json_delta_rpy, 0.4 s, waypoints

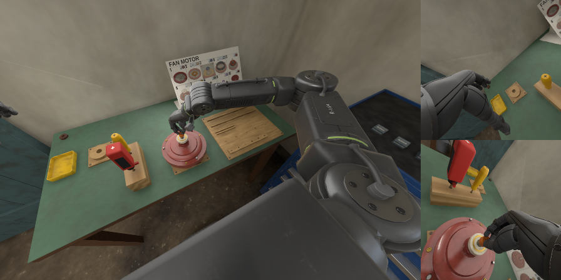R 487 -92 149, 1 0 -100, 76 65 0, 2, tips 11 32 105, 20 48 105, 5 44 103, -8 33 55, -18 33 50. L 501 271 348, 0 0 -100, -100 0 0, 81, tips 13 10 103, 18 -89 104, 3 -90 105, -11 -90 102, -24 -88 86. Base. Camera 116 -33 569, 54 -27 -80, -46 -89 0

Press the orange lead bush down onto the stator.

{"right": {"position": {"x": 1.3, "y": -0.2, "z": 5.5}, "rotation": {"roll": -0.1, "pitch": 0.2, "yaw": 0.0}, "grip": 0.68, "thumb": {"thumb_x": 0.8, "thumb_y": -26.6, "thumb_z": -0.5}, "index": {"index_x": 0.4, "index_y": 22.5, "index_z": -0.2}, "middle": {"middle_x": 0.4, "middle_y": 32.1, "middle_z": 1.5}, "ring": {"ring_x": 0.0, "ring_y": 0.0, "ring_z": 0.1}, "little": {"little_x": 0.3, "little_y": -0.4, "little_z": 0.4}}, "left": {"position": {"x": 2.1, "y": -0.6, "z": -0.4}, "rotation": {"roll": 0.0, "pitch": 0.1, "yaw": 0.0}}}
